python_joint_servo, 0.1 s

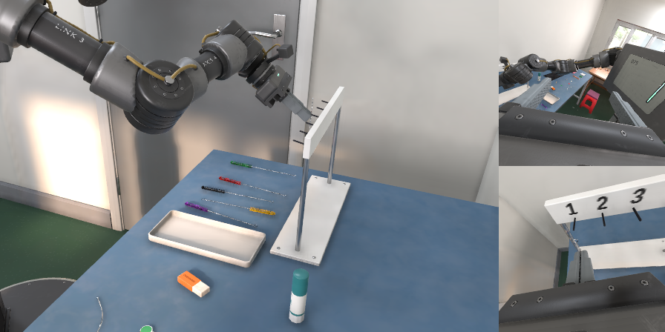R joints 52 22 -48 82 -46 -86 -64, 717 -264 190, 66 -41 -63, -55 -83 -3, 1. L joints 57 42 -34 112 -55 46 -104, 427 106 465, -34 -94 -7, -94 33 11, 110. Torso joints 804. Camera 239 -1139 587, 32 82 -48, 94 -35 3
right.servo_j([0.913, 0.382, -0.844, 1.426, -0.803, -1.504, -1.120])
right.gripper.move(0.001)
left.servo_j([0.986, 0.742, -0.599, 1.957, -0.966, 0.797, -1.821])
left.gripper.move(0.110)
torso.move(0.804)

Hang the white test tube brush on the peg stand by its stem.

right.servo_j([0.928, 0.386, -0.850, 1.406, -0.817, -1.481, -1.143])
right.gripper.move(0.000)
